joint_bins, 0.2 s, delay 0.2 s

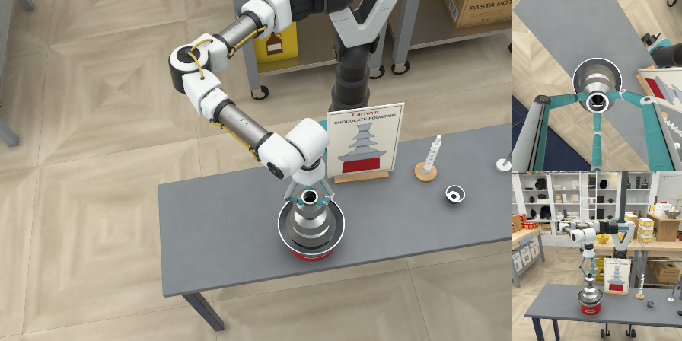R joints 108 58 -104 92 -82 91 105, 529 -302 304, 0 0 -100, -29 96 0, 37, tips 0 -23 198, 22 13 199, -22 13 199. Torso joints 421. Base. Camera 1087 -431 1519, -49 1 -87, 21 97 -11

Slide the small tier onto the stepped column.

127 130 128 129 128 126 128 33 128 128 128 128 128 128 128 128 128 128 128 128 128
